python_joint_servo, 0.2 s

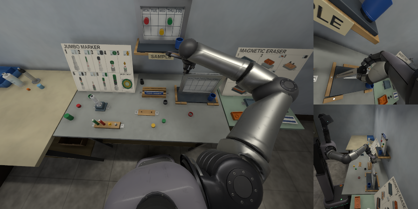R joints 105 60 81 104 -118 -94 91, 536 -271 1006, 0 0 -100, 65 -76 0, 24, tips 11 20 104, 20 57 105, 5 56 105, -8 34 48. Torso joints 754. Base. Head -12 59. Camera 119 -14 1411, 50 -11 -86, -20 -98 0
arm.servo_j([1.841, 1.041, 1.415, 1.809, -2.064, -1.636, 1.591])
arm.gripper.move(0.024)
arm.move_thumb(0.011, 0.020, 0.104)
arm.move_index(0.020, 0.057, 0.105)
arm.move_middle(0.005, 0.056, 0.105)
arm.move_ring(-0.008, 0.034, 0.048)
torso.move(0.754)
base.move(0.000, 0.000, 0.000)
head.move(-0.205, 1.028)

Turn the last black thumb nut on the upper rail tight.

arm.servo_j([1.859, 1.205, 1.411, 1.873, -1.981, -1.293, 1.036])
arm.gripper.move(0.028)
arm.move_thumb(0.012, 0.018, 0.104)
arm.move_index(0.020, 0.058, 0.105)
arm.move_middle(0.005, 0.058, 0.105)
